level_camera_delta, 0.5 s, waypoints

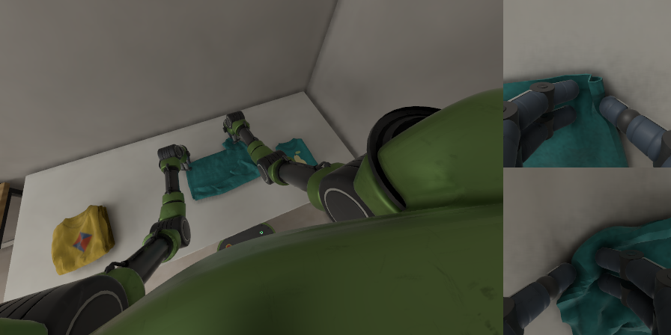R -112 862 600, 4 100 -5, 61 -6 -79, 16, tips 0 -18 146, 12 15 147, -12 16 146. L -360 863 422, 0 100 -6, -8 6 99, 17, tips 0 19 145, 12 -15 147, -12 -16 146. Base. Camera 881, 0 90 43, 100 0 0

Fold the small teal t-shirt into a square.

R506501492500500500484t500511500i500491500m500492501 L501501490500500500485t500493500i500508500m500509500 B500500500
